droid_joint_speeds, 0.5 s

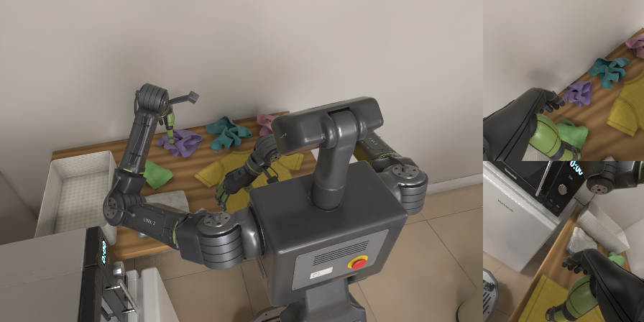R joints 75 14 -83 117 69 -65 17, 302 116 995, 0 -1 -100, 7 100 -1, 81, tips 15 -1 124, 21 94 126, 4 96 125, -12 96 122, -28 97 106. L joints 66 43 -28 104 55 -106 28, 524 268 1156, 0 0 -100, -100 9 0, 81, tips 15 2 124, 21 -94 126, 4 -95 125, -12 -96 122, -28 -97 106. Torso joints 467. Base. Camera -364 276 1863, 68 -18 -71, -29 -96 -3

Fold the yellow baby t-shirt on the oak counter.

[-0.04, -0.01, -0.04, -0.02, -0.05, 0.03, 0.00, 0.60, 0.000, 0.039, 0.000, 0.000, -0.038, 0.000, 0.000, -0.041, 0.000, 0.000, -0.042, 0.000, 0.002, -0.039, 0.004, -0.02, 0.04, -0.11, -0.09, 0.30, 0.29, -0.42, 0.59, 0.000, -0.038, 0.000, 0.000, 0.034, 0.000, 0.000, 0.039, 0.000, 0.000, 0.040, 0.000, 0.002, 0.039, 0.004, -0.001, 0.000, 0.000, 0.000]
